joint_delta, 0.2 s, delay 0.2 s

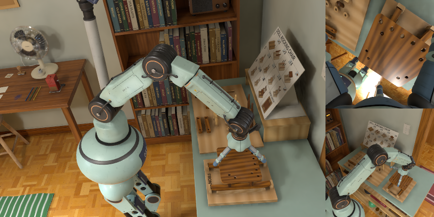R joints 22 41 88 21 56 55, 523 -138 160, 0 29 -96, -1 -96 -29, 142, tips 0 -109 127, 96 55 129, -96 56 129. Torso joints 320. Base. Camera 379 -1042 1165, -11 77 -63, 99 2 -15

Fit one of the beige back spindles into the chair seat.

R478468503485516516500t500514512i487493509m512493508
